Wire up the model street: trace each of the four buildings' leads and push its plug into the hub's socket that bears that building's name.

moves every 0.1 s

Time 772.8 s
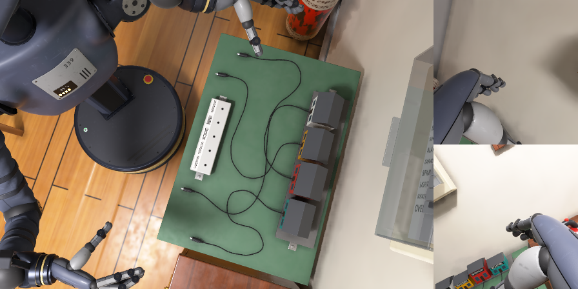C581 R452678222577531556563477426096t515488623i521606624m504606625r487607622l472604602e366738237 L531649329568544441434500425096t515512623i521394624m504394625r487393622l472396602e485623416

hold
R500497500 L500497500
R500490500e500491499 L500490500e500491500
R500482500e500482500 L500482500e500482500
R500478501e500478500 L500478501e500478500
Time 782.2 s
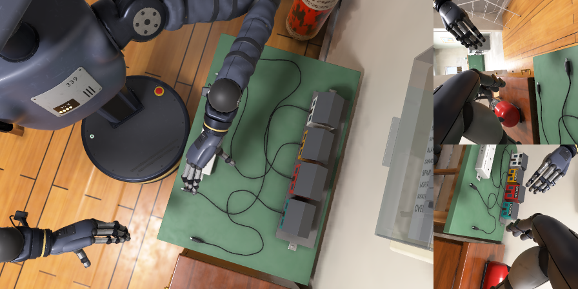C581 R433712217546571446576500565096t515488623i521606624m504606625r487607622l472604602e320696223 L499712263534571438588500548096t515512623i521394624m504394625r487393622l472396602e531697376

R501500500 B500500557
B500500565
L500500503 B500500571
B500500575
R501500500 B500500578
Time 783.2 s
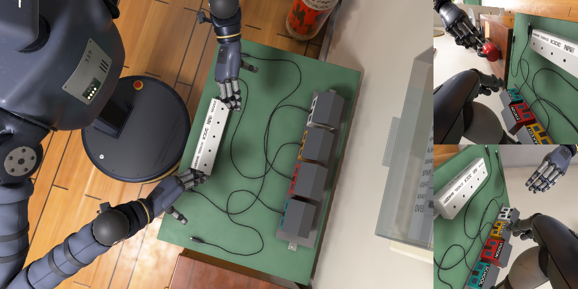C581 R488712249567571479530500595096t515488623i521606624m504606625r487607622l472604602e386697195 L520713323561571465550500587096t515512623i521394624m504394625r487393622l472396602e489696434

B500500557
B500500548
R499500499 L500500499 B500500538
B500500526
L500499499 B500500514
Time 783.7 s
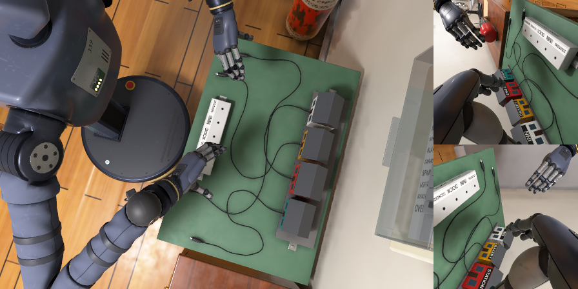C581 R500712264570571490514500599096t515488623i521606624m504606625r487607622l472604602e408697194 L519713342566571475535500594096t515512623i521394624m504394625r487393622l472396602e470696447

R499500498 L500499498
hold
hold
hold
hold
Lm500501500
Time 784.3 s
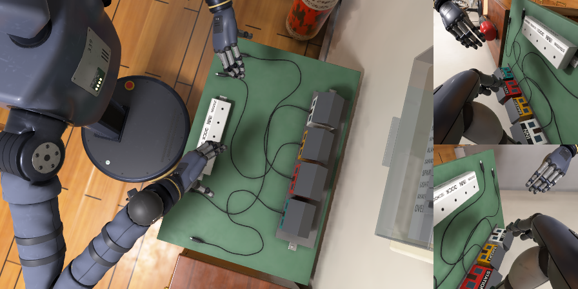C581 R500712265570571491513500599096t515488623i521606624m504606625r487607622l472604602e409696194 L519712343566571476534500594096t515512623i521394624m504394625r487393622l472396602e470697447

Li498500500m500512501r500507501l500501501
Li496500500m500543488r500533498l502518507
Li495500500m501557464r502561474l505549500
Lm502541455r502553453l507561474
Li498500500m502517467r504527453l505541452
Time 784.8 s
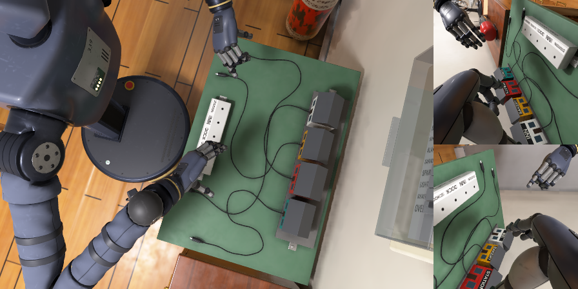C581 R500712265570571491513500599096t515488623i521606624m504606625r487607622l472604602e409696194 L519712342566571476534500594073t515512623i516396624m505452591r489455595l476448600e470697447

Lm501504487r502506474l503514463
Lm500502493r500501492l500500482
Lr500500495l500499494
Rm500499500 Lm500500497
Ri498500500m500488501r500494501l500499500 Lr500500498
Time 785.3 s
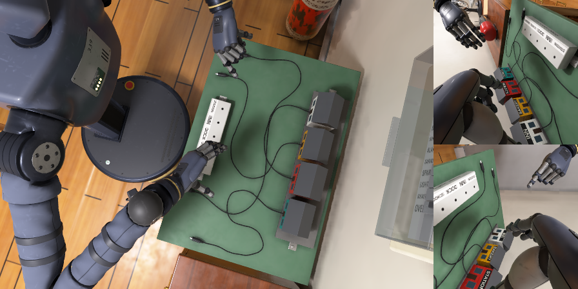C581 R500712265570571491513500599096t515488623i521606624m504606625r487607622l472604602e409696194 L519712342566571476534500594072t515512623i515394624m506457574r490460567l478461560e470697447

Ri496500500m500457488r500467498l502482507 Lr500500499
Ri495500500m501443464r502439474l505451500
Rm502459455r502447453l507439474
Ri498500500m502483467r504473453l505459452
Rm501496487r501494475l503486463
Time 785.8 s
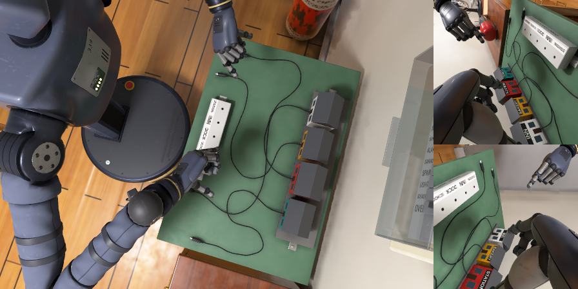C581 R500712265570571491513500599072t515488623i516604624m506545581r490541578l478538578e409696194 L519712342566571476534500594072t515512623i515394624m506456574r490460566l478461559e470697447

Rm500498493l500500483
Rr500500498
R499501498t500507501i500493501m500500497r500501496l501501497 L500502500501500502500t500493502i500507502
R498503493t500512502i500489502 L499506501502499506500t500488502i500511502
R497505488t500513501i500488501 L499510501503499511500t500489501i500512501
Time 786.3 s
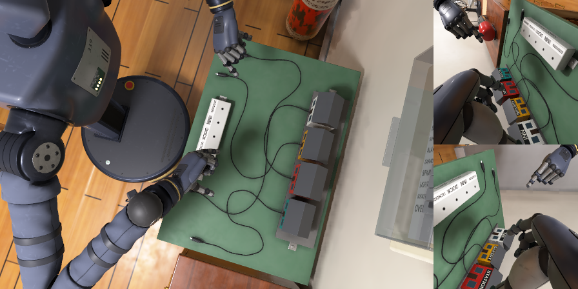C581 R500713264570571491513500599065t515492624i515600625m506544574r490540568l479539560e407695193 L519713343565573477534500594066t515509624i515399625m506456574r490460566l478461559e471697446

R496507484500500499500t500511497i500487492 L499514501504498515500t500490499i500511495
R496508481t500510491i500489489 L499517502505498518500t500492494i500510490
R495508480t500512484i500489484 L499518502505498519500t500490488i501512483
R495508481500499500500t500509485i501490489 L500517502505498518500t501489484i501511487
R496508481500499499500t501511491i501490494 L500517502505497518500t501490487i501510493
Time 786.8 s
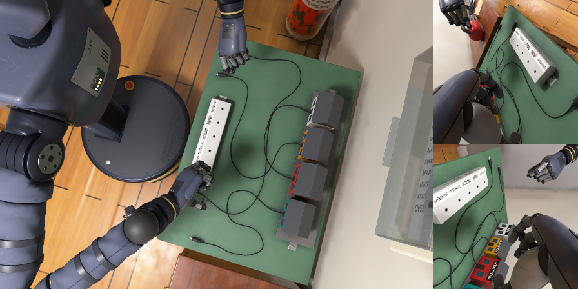C581 R497717254571570491513500599031t516514610i516577609m506544574r490540567l479539560e397680190 L517723344538591486530503595033t516488613i516423609m506456574r490460566l478461559e476701441

R496508481t501511497i501491499 L500518502505497519500t501488493i501510498
R495508480t501506499i501495500 L499518502505498519500t500490498i500505500
R495508481t501507499i501495500 L499518502505498518500i500505500
R495509480499500499500t500500499i501496498m500500499r500500499l500500499 L500518501505498518500t499502499i500502499
R495508480t500496500i500498500m500499500l499500500 L500519502505498518500t500497498i501508497m500500498r500499498l501500498
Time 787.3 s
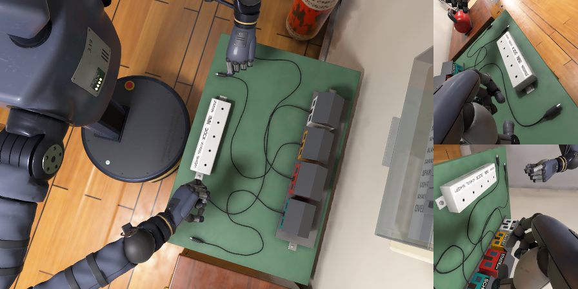C581 R495721243572569491512500599014t517526606i518567607m506544574r490540566l479539559e392661189 L516733345505600495524503597016t516476606i517432607m506456574r490460566l478461559e482705434

R496508480t500501500m500500501l500500501 L500519502505498518500t501499500i500502500m500501500r500499500l501500500
R496508481500499499500m500500501l500500501 L500519502505497518500t501497500i500500501m500500501r500500501
R495508480l501500500 L500519501505497518500i500501501m500500501r500500501l500500501
R495507480500500499500t500504499i501494498m500500499r500500499l500500499 L499520502505498518500t500492498i501508497m500500498r500500498l500499498
R495508481500500499500t500501500i500499500m500500499r500499500 L499520502505498518500t500499500i500499500m500499500r499500500l500500501
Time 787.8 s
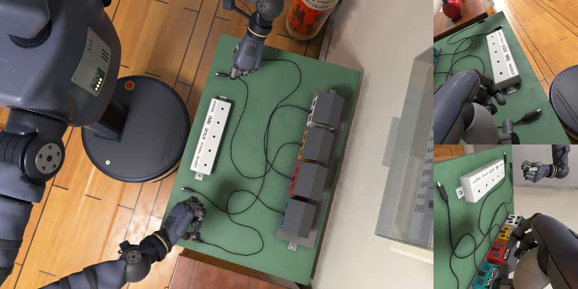C581 R493725234573568491512500599013t517527606i517566608m506543575r490540566l479539560e389657190 L514743346474596503519502598012t517473606i518436607m506457574r490460566l479461559e485709427

R496508482t500504499i500496499r500500499l500500499 L500519502505498516500m500500501r500500501l500500501
R496506485t500500501i499502501m500500501r500500501l501500500 L500515501504498513500t500503501i499495502
R497504490 L500510501503499510500t500501501
R499502495499500499500 L500505501
Ri500501500
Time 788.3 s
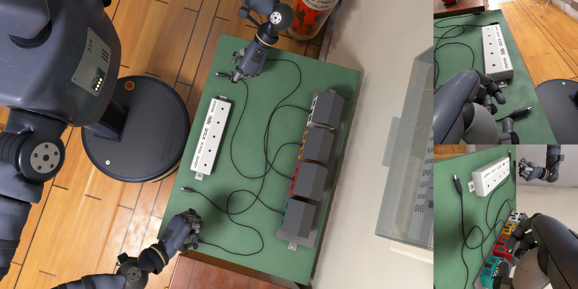C581 R491728226574567491512500599011t517529607i517565608m506543575r490540566l479539559e387657191 L513750347450586508517500599012t517472606i517434608m506457574r490460566l479461560e488712421

hold
hold
hold
L492507497
L486514495
L484520495500499500500
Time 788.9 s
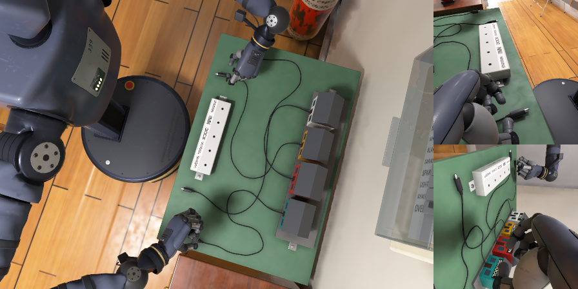C581 R491728226574567491512500599011t517528607i517566608m506543575r490540566l479539559e387657191 L510753346451587508517500599012t517472606i517434608m506457574r490460566l479461560e486714421

L487521496
L492518497
L498514498
L500510500
L500506500
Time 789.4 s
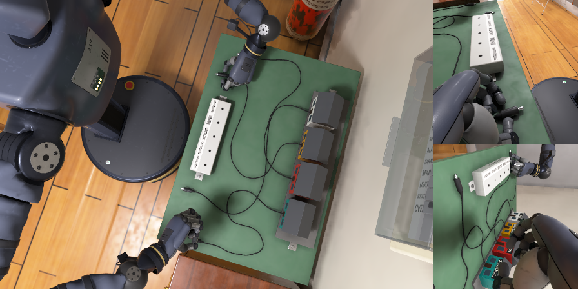C581 R491728226574567491512500599011t517528607i517566608m506543575r490540566l479539559e387657191 L507762345450586508516500599012t517472606i517434608m506457574r490460566l479461560e483717421

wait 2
R500500500
hold
Lt500496500i500504500
Lt500495500
Li501505500
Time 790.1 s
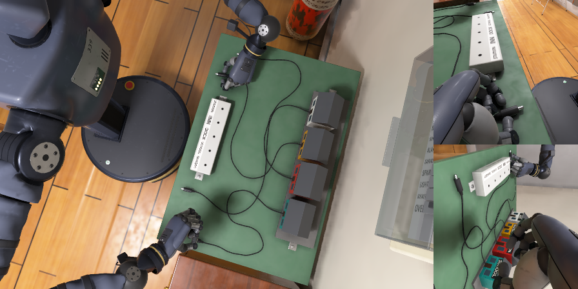C581 R491728226574567491512500599011t517528607i517566608m506543575r490540566l479539559e387656191 L507762345451587508516500599007t518469606i518437608m506457574r490460566l479461560e483717421

L500500501i501505500
Li500505500
Lt499498500i500505500
Lt500497500i500502500
L500501500t500500499i500501499
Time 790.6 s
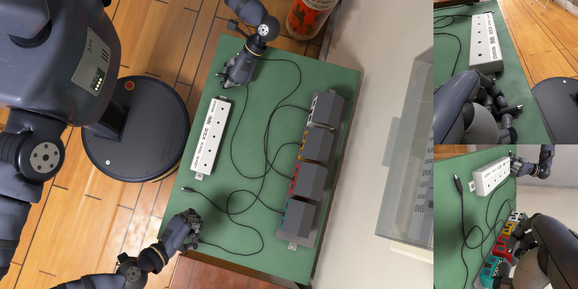C581 R491728226574567491512500599011t517528607i517566608m506543575r490540566l479539559e387656191 L507762345451587508516500599002t518466607i518442608m506457574r490460566l479461560e483717421

Lt501497498i501504498m500500498r500500498l500500498
Lt500494496i501506496m500500497r500500497
L500500500i501506497m500500497l501500497
Lt500496498i501505498m500500497r500500497
Lt500498500i500503500m500500497r500500497l501499497
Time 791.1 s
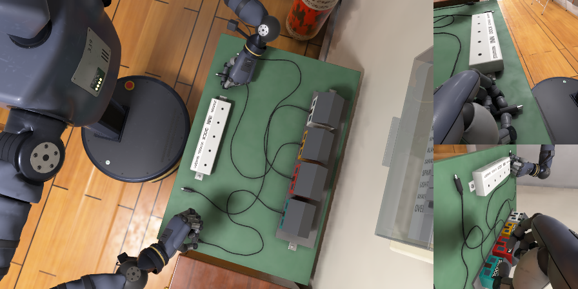C581 R491728226574567491512500599011t517528607i517566608m506543575r490540566l479539559e387656191 L507763345451587508516500599000t518465605i519443607m506457571r490460563l479461557e483717421

Lm500500497r500500497
Lm500500497r500500497l500500498
Li501504498m500500497l500500498
L499497500499500499500t501497498r499499498
L499493500499500498500m500499498r499499498l500499498
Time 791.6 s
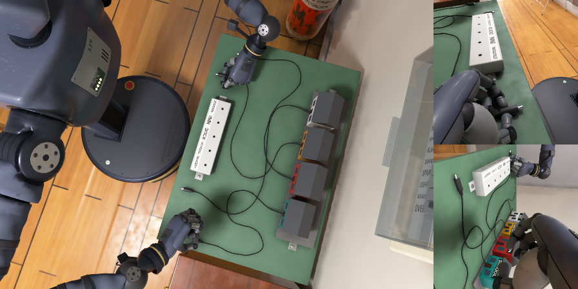C581 R491728226574567491512500599011t517528607i517566608m506543575r490540566l479539559e387656191 L507762345451587508516500599001t518466606i519443608m506457566r490460559l479460553e483717421

L500486500499501496500t501495498i501505498m500499498
L500479500498501493500m500499498r500499498l500499499
L500472496497501490500l500499499
L500469490496501487500
L501471482496502484500r500498499
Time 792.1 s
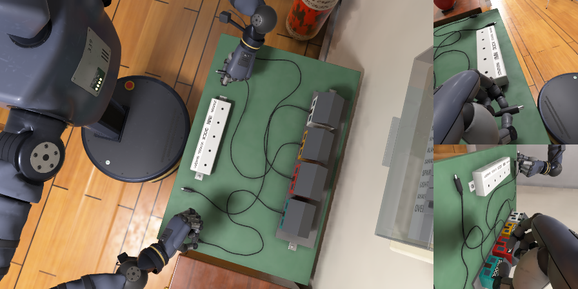C581 R491728226574567491512500599011t517528607i517566608m506543575r490540566l479539559e387656191 L507750343465594504518502598001t518466606i519444608m506455564r490458557l478458551e483713425

L501475475495502483500
R500500500 L501479470495502483500
L501482469495502482500
L501484468495502482500
L501485468494502482500
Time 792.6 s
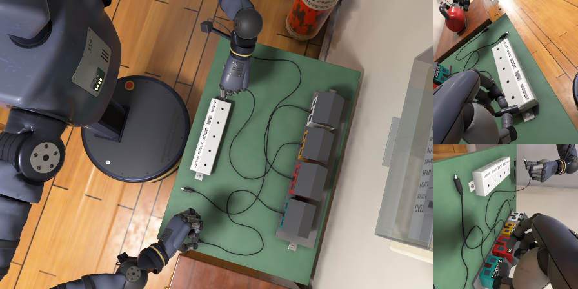C581 R491728226574567491512500599011t517528607i517566608m506543575r490540566l479539559e387656191 L509740329494600498522503598001t518466606i519444608m506455563r490457556l478458551e487713420

L501486467494502482500
L499488466495502482500i500506497
L498489465495502482500
L496491464495502482500i501505497
L494494463494502482500
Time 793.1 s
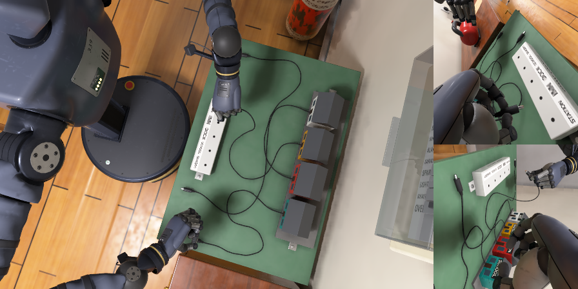C581 R491728226574567491512500599011t517528607i517566608m506543575r490540566l479539559e387656191 L510733308530595487527504596001t518466606i519444608m506455563r490457556l478458551e492716409

L493496462494502482500t500494498i501506497
L491498461495502482500t500493497i501507496m500499499
L489499460495502481500t501492497
L488501459495502481500t502491496i502508495
L487503459494503482500t501490495i502509494
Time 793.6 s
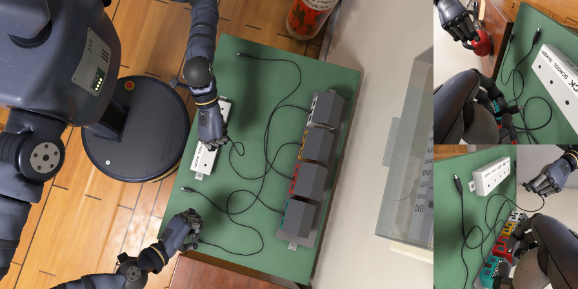C581 R491728226574567491512500599011t517528607i517566608m506543575r490540566l479539559e387656191 L507731289557580478532503595001t518465606i519444608m506455563r490457556l478458551e491724392

L486505461494503482500t501490495i502510494
L485507465495502482500
L482511475495502483500
L479515487496502485500
L482514497497501489500
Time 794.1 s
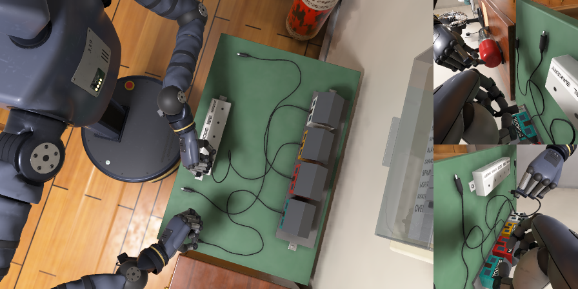C581 R491728226574567491512500599011t517528607i517566608m506543575r490540566l479539559e387656191 L498735270578554469537500593001t518465606i519444608m506455563r490457556l478458551e482732381

L488510502498501494500t501493497i502507496
L495506502t501496498i501505497
L499502501500500499500
hold
hold
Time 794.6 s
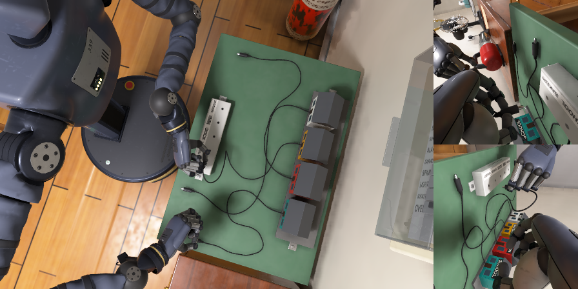C581 R491728226574567491512500599011t517528607i517566608m506543575r490540566l479539559e387656191 L495738270581548468537500593002t518466606i519444608m506455563r490457556l478458551e478735383

L500501500
L500507500499500501500
L499514500498500502500
L500518501
L500517501499500501500
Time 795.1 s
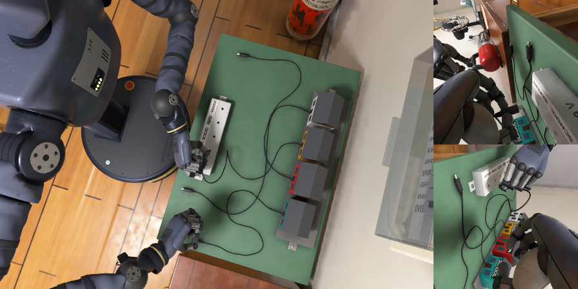C581 R491728226574567491512500599011t517528607i517566608m506543575r490540566l479539559e387656191 L495743270581549467537502593002t518466606i519444608m506455563r490457556l478458551e476736384

L500512500
L500507500
L500505500
L500505501
L500505501
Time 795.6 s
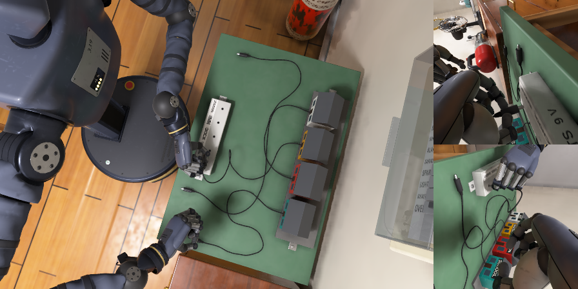C581 R491728226574567491512500599011t517528607i517566608m506543575r490540566l479539559e387656191 L495747270580549467537502593002t518466606i519444608m506455563r490457556l478458551e474737386

L500505500
hold
L500502500t500494497i501506497
Lt500493497i501507497
Lt501492496i502508496
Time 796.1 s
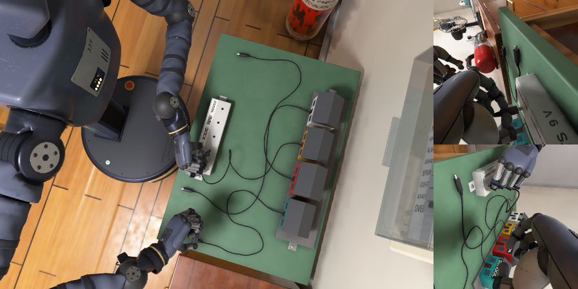C581 R491728226574567491512500599011t517528607i517566608m506543575r490540566l479539559e387656191 L495748270580549467537503593001t517466606i519444608m506455563r490457556l478458551e474737386

Lt501489495i502511494m500501501
L501503501t503483490i504516489r500501501l500500501
L501504501t503479487i504519486
L501505502i505520486r499500500
L501506501l500500499
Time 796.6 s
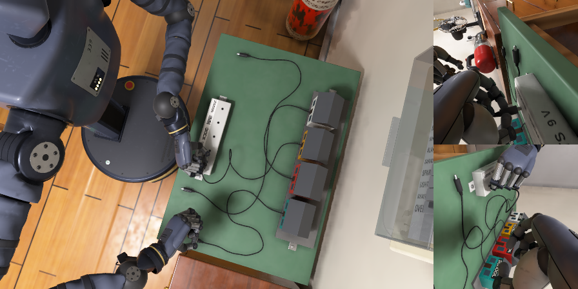C581 R491728226574567491512500599011t517528607i517566608m506543575r490540566l479539559e387656191 L495749271580549466537503593001t517465606i519444608m506456563r490457557l478458552e473738386

L501507501m500499499r500499499
L501507501t504479487
L501508502
L502509502
L502510502
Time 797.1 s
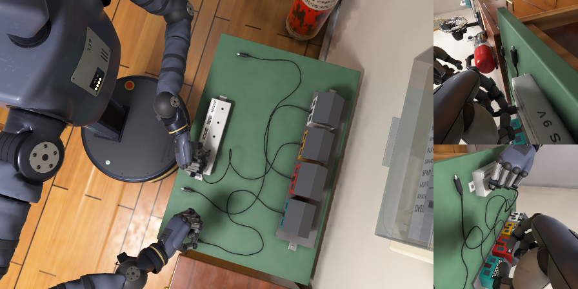C581 R491728226574567491512500599011t517528607i517566608m506543575r490540566l479539559e387656191 L495750271580549466537503593000t516464606i518443609m506455562r490457556l478458551e473738387

L502511502
L502512502
L501509502
L501509502
hold
hold
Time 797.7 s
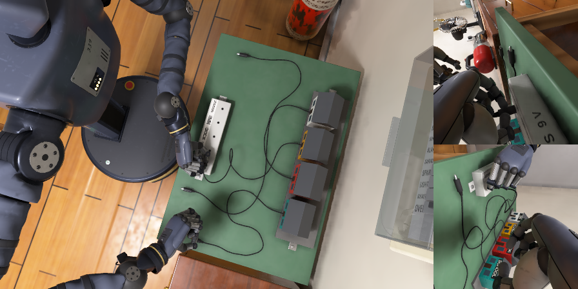C581 R491728226574567491512500599011t517528607i517566608m506543575r490540566l479539559e387656191 L495751271580549466537504593000t515464605i518443609m506455562r490457556l478458551e472738387

L501505501t504482490i504519487
L500502500t504484492i504517489
L500500499t504486493i503516490
L500498499t504487493i503515491
L500498499i503514491
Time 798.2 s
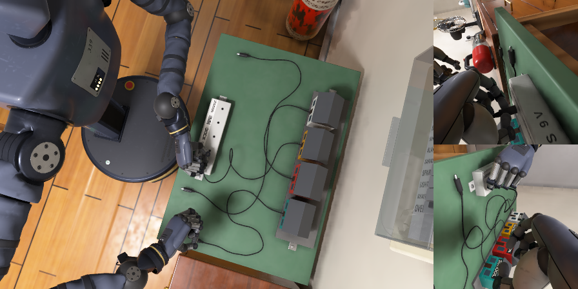C581 R491728226574567491512500599011t517528607i517566608m506543575r490540566l479539559e387656191 L495750271580550467537503593001t517465606i519444609m506455562r490457556l478458551e473738387

L500498499t503489494i502512492
Lt501493497i501507496
Lt501494497i501506496
R500500501500500501500 Lt501495498i501505497
R500501502501500504500 Lt500498499i500502499
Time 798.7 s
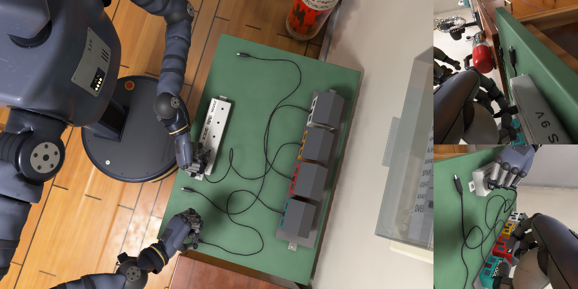C581 R491728226574567491512500599011t517528607i517566608m506543575r490540566l479539559e387656191 L495750271580550467537502593001t517466606i518444609m506455562r490457556l478458551e473738387

R499501504502500508500 Lt500501500i500499500
R499501506502500511500 Lt500502500i500498500
R500502507502501513500 L500500500t500503501i500497500
R500502507503501515500 L497498502t500504500i500496500
R500502507503501515500 L492496504t500508501i499491500m500501505r500502503l501502504
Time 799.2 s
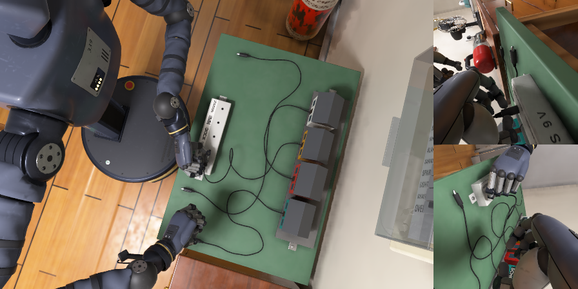C581 R490730229558581494512499599011t517528607i518566608m506543575r490540566l479539559e391660190 L495749271580549467537503593007t517469607i518441609m506455562r490457556l478458551e473738387

R499502507503502515500 L486491506t500504499i499493499m500502507r500501503l500501503
R499502508503502515500 L482485508t500500499m500502507r500502506l501502506
R500502508502501515500 L482473508m500500506r500501503l501500503
R500503508502501515500 L486464508500500501500m500500505l500500503
R500504508502501515500 L497461515501501502500r500500502l500500502
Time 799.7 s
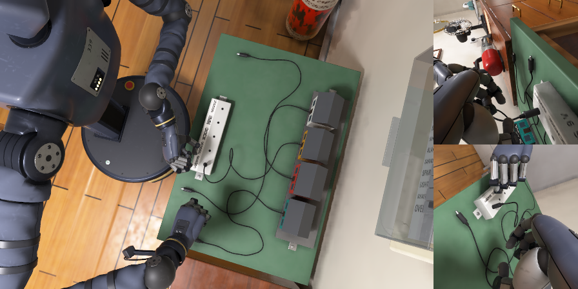C581 R489731233534594497515498599011t517528607i518566608m506543575r490540566l479539559e397677189 L486738275580550466537503593012t517472606i517434608m506457573r490459562l478460557e472738386

R500505508503501515500 L509464524502501502500
R501506509503501515500 L521474534502501502500r500500502
R501506509502501515500 L528484541502501503500r500500502l501500501
R500507509502501514500 L531491544501501503500r500500502
R499509509503501514500 L531494543501501503500
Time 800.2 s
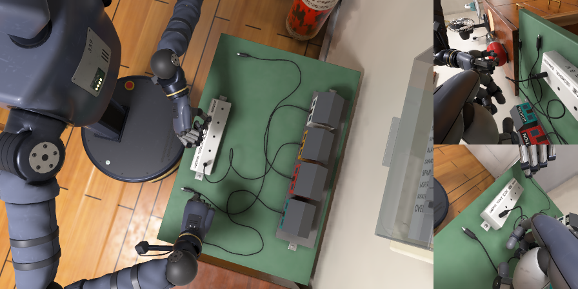C581 R488734237509600500517498598011t517528607i518566608m506543575r490540566l479539559e408690192 L495726290577554466539502592012t518472606i517434608m506457574r490459565l479461559e482728403

R499511509503501515500 L530496543502501502500r500501501
R500512508502501515500 L530497543502501502500
R500513509502501515500 L531498543502501503500
R499513509502501515500 L530499544502501503500
R499514509503501514500 L528501545502501503500
